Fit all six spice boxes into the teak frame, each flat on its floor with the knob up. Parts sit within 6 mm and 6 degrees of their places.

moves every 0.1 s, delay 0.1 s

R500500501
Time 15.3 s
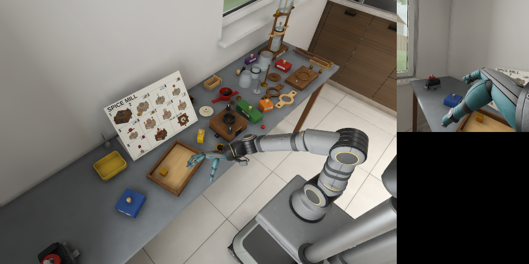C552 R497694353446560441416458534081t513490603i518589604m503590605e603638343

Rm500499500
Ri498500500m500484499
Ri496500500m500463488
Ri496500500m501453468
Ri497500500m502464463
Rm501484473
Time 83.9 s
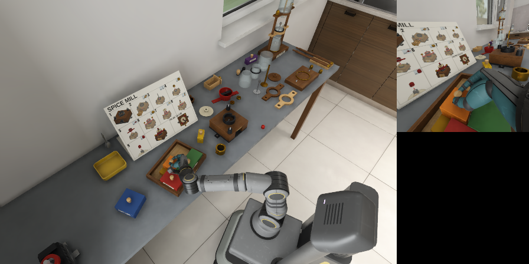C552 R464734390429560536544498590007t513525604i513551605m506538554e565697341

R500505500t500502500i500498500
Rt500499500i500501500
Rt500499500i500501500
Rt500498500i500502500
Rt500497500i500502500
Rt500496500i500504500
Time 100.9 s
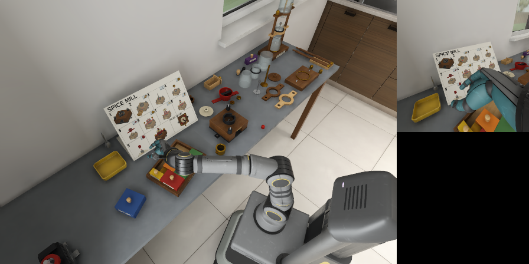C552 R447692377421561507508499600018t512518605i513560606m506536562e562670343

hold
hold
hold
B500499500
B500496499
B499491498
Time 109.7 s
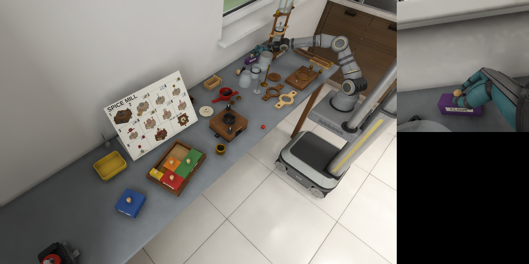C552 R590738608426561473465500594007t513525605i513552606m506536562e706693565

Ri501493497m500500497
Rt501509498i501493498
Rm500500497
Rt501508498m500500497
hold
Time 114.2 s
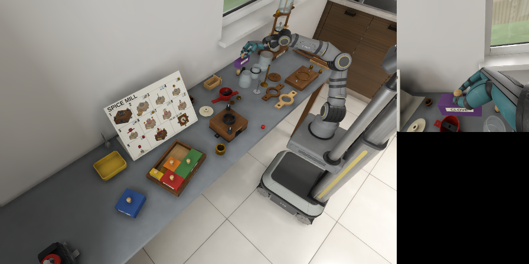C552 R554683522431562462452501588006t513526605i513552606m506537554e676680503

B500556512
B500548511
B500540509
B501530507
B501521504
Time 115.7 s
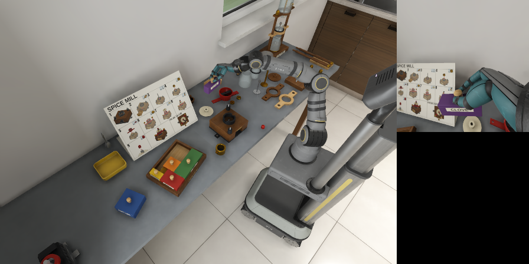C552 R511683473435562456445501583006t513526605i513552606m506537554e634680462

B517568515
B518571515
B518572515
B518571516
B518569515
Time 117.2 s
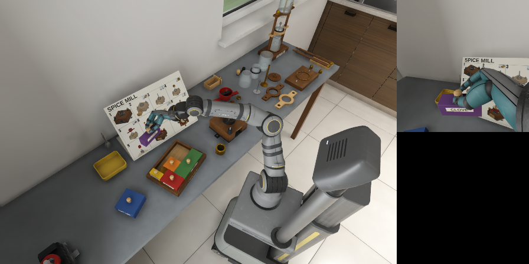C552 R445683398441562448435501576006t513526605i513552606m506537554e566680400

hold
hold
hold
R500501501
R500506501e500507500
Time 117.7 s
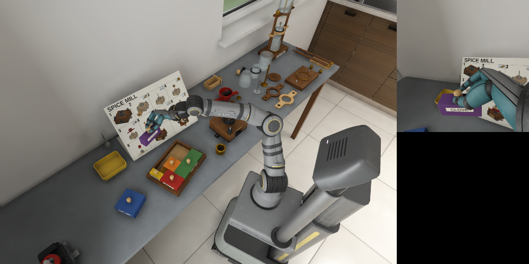C552 R445683398441562448435501576006t513526605i513552606m506537554e567680400

R500514501e500515500
R500524501e500523500
R500532500e501528501
R500534500e502530501
R500534500e501530501
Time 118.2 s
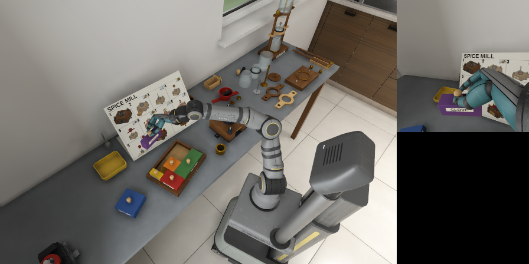C552 R445692398441562448435501576006t513526605i513552606m506537554e567687401

R500531501e501530500
R500530501e500530500
R500529501e500530500
R500529500e500530500
R500529500e500530500
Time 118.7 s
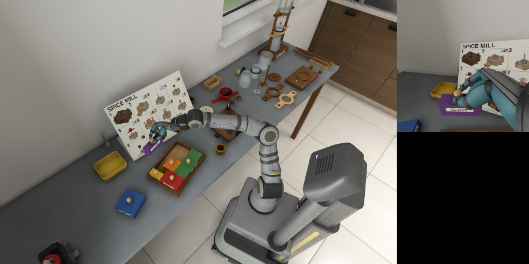C552 R445702398440562448435501576006t513526605i513552606m506537554e567696401

R500525500e499530499
R500519501e498526499
R500510501
hold
hold
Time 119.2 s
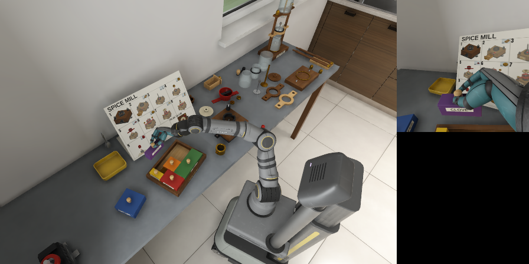C552 R445710398440562448435501576006t513526605i513552606m506537554e566707400

hold
hold
R506508498500499500500
R512515496500497500500
R517521495500496500500
R518521495500496501500
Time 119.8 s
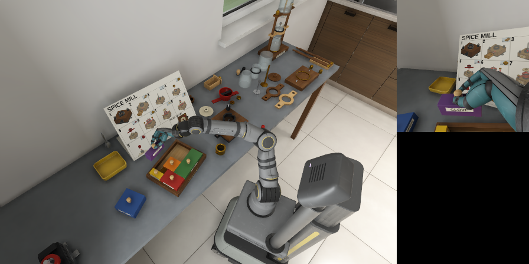C552 R447713397441562448434501575006t513526605i513552606m506537554e570708401

R514516497
hold
hold
R501501500
hold
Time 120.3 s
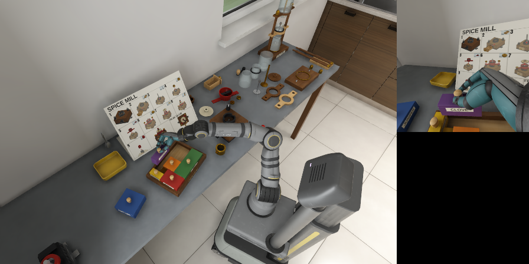C552 R451718396442561446432500573006t513526605i513552606m506537554e574708403

hold
R501508500
R501516499500500501500
R501524499500500502500
R501526500
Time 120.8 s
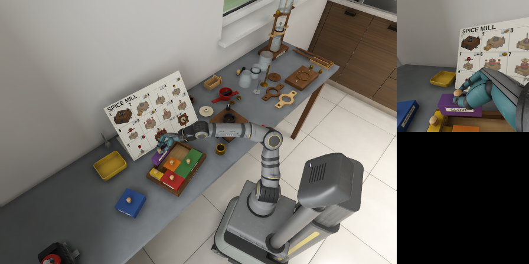C552 R452720396442561446432500573006t513526605i513552606m506537554e575708403

R501526500
R501523501e503498497
R500516500e502498497
hold
hold
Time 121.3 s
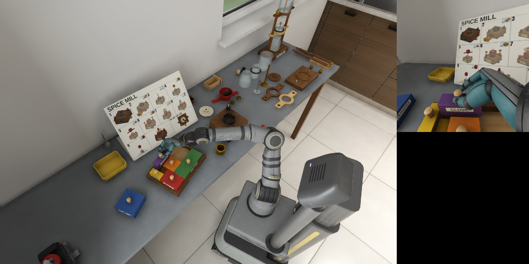C552 R452729396441560446432499573006t513526605i513552606m506537554e577708403

hold
hold
R502500500500501500500
R503500499500502500500
R504500498
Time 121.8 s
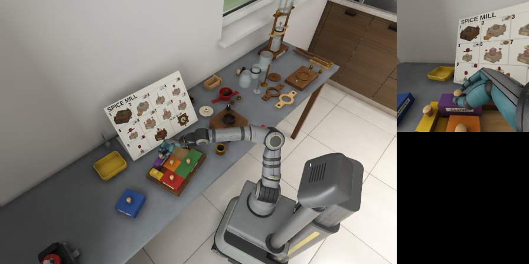C552 R452730396441560446432499573006t513526605i513552606m506537554e577708403

hold
R502501499
R501502500
R501504500
R500504500
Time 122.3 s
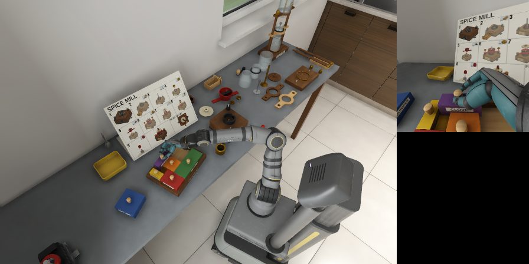C552 R453730395440560447433499574006t513526605i513552606m506537554e578707401

R500504500
hold
hold
R500500501
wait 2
R499503499500499500500
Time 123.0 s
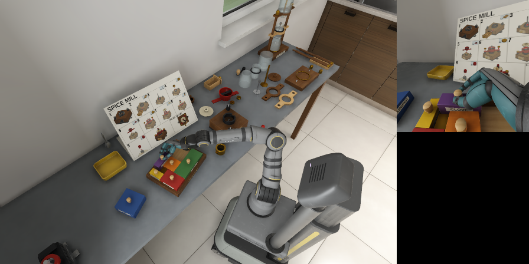C552 R453731395440560447433499574006t513526605i513552606m506537554e578707401

R498506498
R498509497500498500500
R498510497
R499510498
R499508499t501505499i501494498
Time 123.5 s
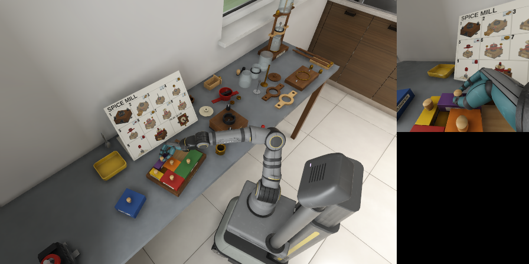C552 R452734394441560446432499573006t513526605i513552606m506537554e578707402

Rt500502500i500498500
R500503500t500499500i500501500
Rt500499500i500501500
Rt500498500i500502500
Rt500498500i500502500
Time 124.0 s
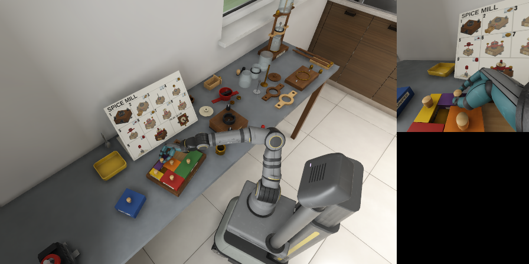C552 R452736394441560446432499573008t512524605i513553606m506537554e577707402

Rt500495500i500506500m500500501
Rt500497499i500504499m500501503
Rm500500504
Rm499500505
Rm499499504
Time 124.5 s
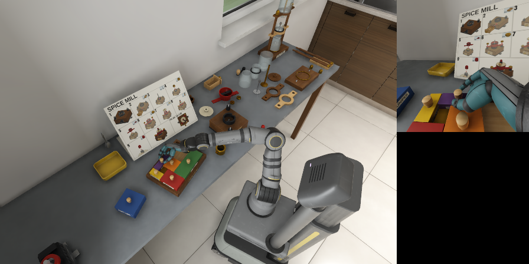C552 R452736394441560446432499573014t512521604i513558605m506538557e577707402

Rm500500502
Rm500500502
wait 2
R499490499t500497500i500502500m500500501
R497480495500501500500t500497501
R493473483499505501500
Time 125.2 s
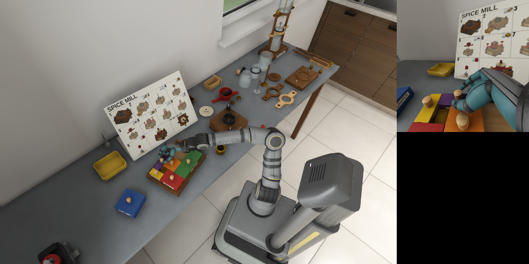C552 R452735394441560446432499573016t512520604i513560605m505537562e577707402

R487472468499509501500e490475455
R481476451498513502500
R477482441498515503500
R477490442498515503500e479479425
R480495448498513502500e480488441
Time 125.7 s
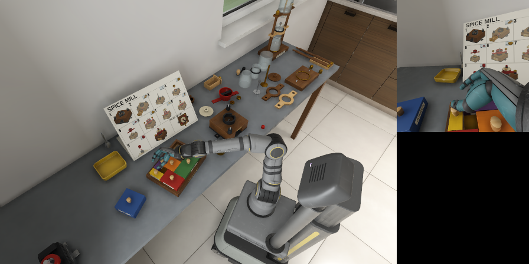C552 R445725378432558455444499583018t512518605i513561605m505537562e571697380

R482498456498511502500e481496468
R484500458498511502500e478501488
R482504454498512502500e469507505
R480509450498513503500e458512510
R480512451499513503500e455514506
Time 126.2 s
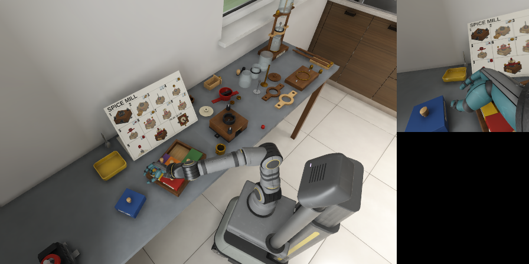C552 R439725363426556463455500589018t512518605i513561605m505537562e565697373

R482514456499511503500e458514500
R488511468
R493507480500504502500
R497503491500502501500
hold
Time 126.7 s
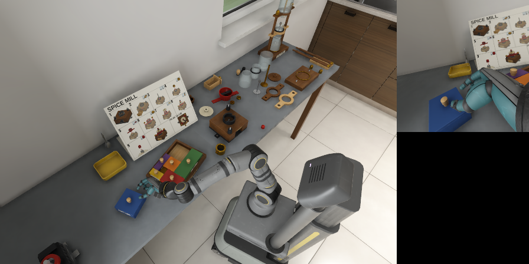C552 R433729350420553471466500594018t512518605i513561605m505537562e551701374

hold
R500500499
R500500500
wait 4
R493504499
R485510497
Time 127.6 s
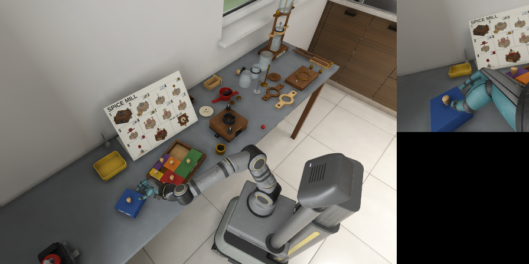C552 R433730349420553472467500594018t512518605i513561605m505537562e550702374

R476516494
R473519493t501503500i500498500
R474518492t501505499i500497500
R478516494t501509498i501493499m500500498
R485511496t500502500i500499500m500500501
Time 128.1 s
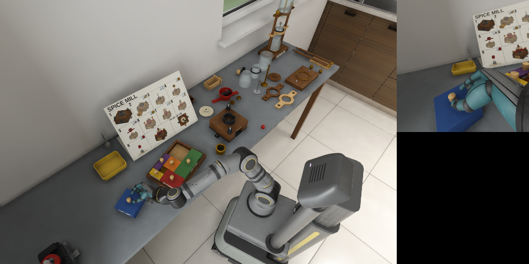C552 R425735347420553472467500594015t513520605i513559605m505537562e541707374

Rt500498500
Rm500500501
Rt500501500i500499500
Rt500504500i500496500
hold
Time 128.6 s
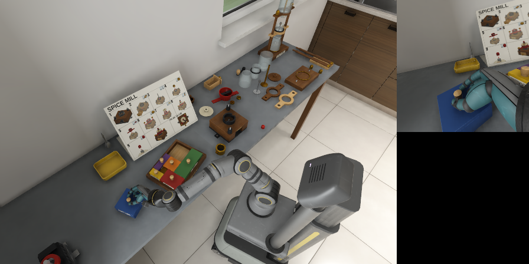C552 R421738346420553472467500594012t513522604i513557605m505537562e537710374

Rt500504500i500496500
Rt500501500i500496500
Rt500498500i500496500
Rt500501500i500499500
Rt500506499i500496499m500500499
Rt501509498i501493497m500500497
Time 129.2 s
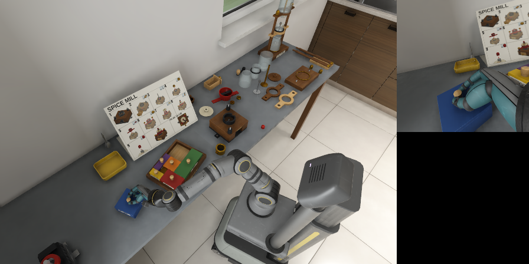C552 R421738346420553472467500594007t513525604i513552605m505537562e537710374

hold
Rt500508498i501492498m500500497
Ri501492498m500500497
hold
Rm500500497
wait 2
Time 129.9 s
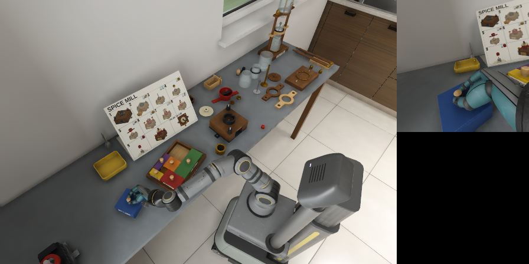C552 R421738346420553472467500594006t513526604i513552605m506537556e537710374

Rm500500498
hold
R501499501
Rt501508498m500501498
hold
R500499501
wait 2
R500487501
R501475501
R503463504
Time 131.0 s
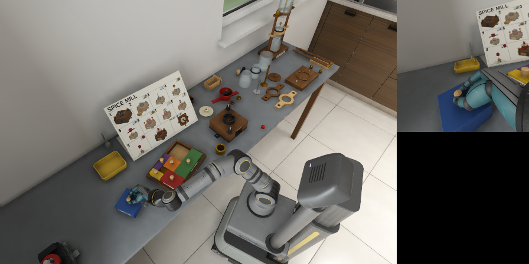C552 R421736346420553472467500594006t513526604i513552605m506538552e537710374

R507457509
R515456521499501500500
R525457533499503501500
R533461544
R539465551500504500500
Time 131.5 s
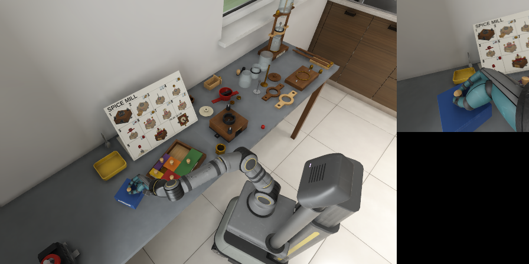C552 R426721352420553472468501595006t513526604i513552605m506538552e542706375

R541470555500504500500
R543475556501504499500
R541484555501504499500
R539490553501504499500e546490437
R538494554501505500500e536497442
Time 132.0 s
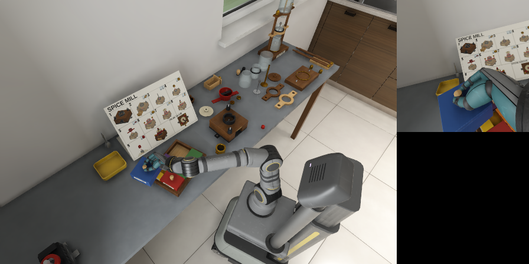C552 R442711372419553476472500596006t513526604i513552605m506538552e564697370

R540494557500505501500e531500461
R545495560500505501500e532501481
R546501561499504501500e532500498
R546509561500504500500e531500507
R544516560500505500500e530500513
